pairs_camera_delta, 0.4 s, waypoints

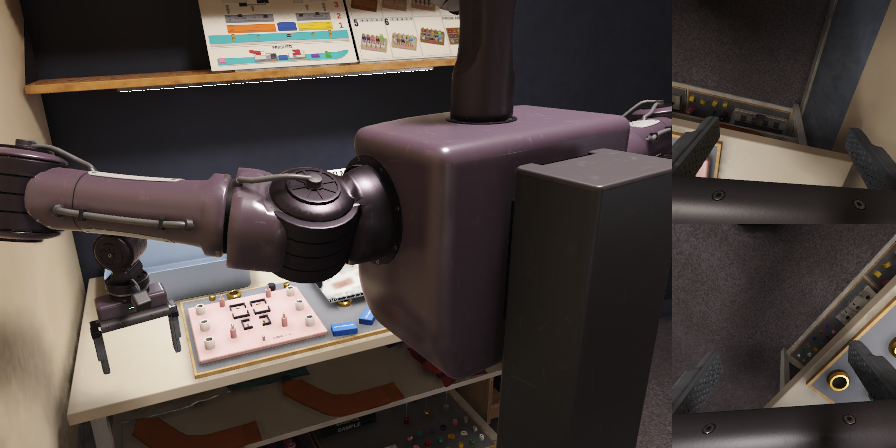R 343 116 1168, 4 94 34, -91 -11 41, 110. L -344 232 925, 4 94 34, -87 20 -45, 110. Base. Camera 1459, -4 -94 -34

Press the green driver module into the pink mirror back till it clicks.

R: position x=+0 y=+0 z=+0 | L: position x=+0 y=+0 z=+0 | base forward=+36 left=-3 turn_left=-0.1
